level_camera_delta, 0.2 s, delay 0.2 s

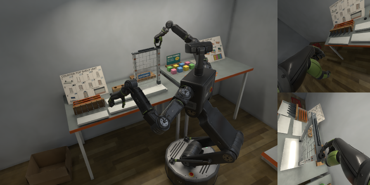R 146 604 1789, 0 100 0, -98 0 19, 5, tips 6 34 125, 24 63 126, 6 45 71, -10 42 62, -22 41 55. L -197 748 1042, -9 100 4, 93 9 -36, 56, tips 15 -11 124, 21 -82 125, 4 -83 125, -13 -82 122, -27 -85 109. Base. Camera 1798, -4 53 85, 100 7 0

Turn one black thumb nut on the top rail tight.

R500500500500500500495t513511496i493490496m500500500r500500500l501500500 L500500500500500500501t500501500i500500500m500500500r500501500l500500499 B500500500
